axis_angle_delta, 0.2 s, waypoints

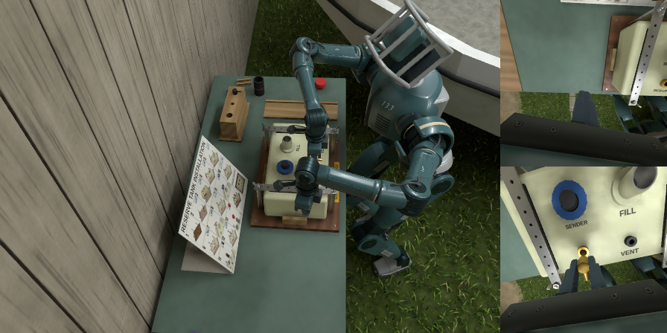R 383 77 214, 0 0 -100, -34 -94 0, 19. L 491 331 291, -1 0 -100, -51 -86 0, 0. Base. Camera 761 1151 1593, -8 -62 -78, -97 22 -8

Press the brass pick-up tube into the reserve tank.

right position: 0.0 0.0 -2.5; rotation: 0.68 -0.62 0.40 0.1; gripper: 0.0
left position: 0.0 0.0 0.0; gripper: 0.0
base: 0.0 0.0 0.0
